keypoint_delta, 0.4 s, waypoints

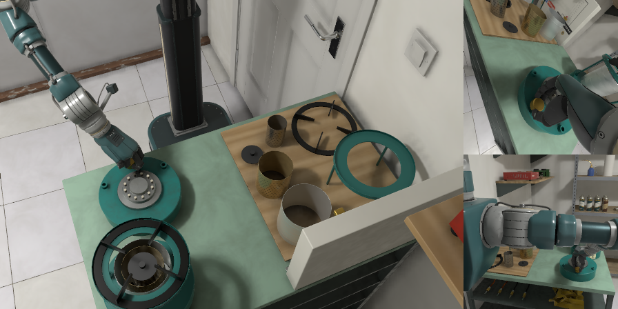R -252 1133 714, 1 100 2, 87 1 -49, 25, tips 15 25 124, 24 64 125, 7 66 125, -10 42 56, -22 41 51. Base. Camera 1212, 2 84 55, 100 -3 0

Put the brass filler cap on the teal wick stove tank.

R499501500522500501480500497t502517495i498491497m499492497r500499501l501499501 B500500500
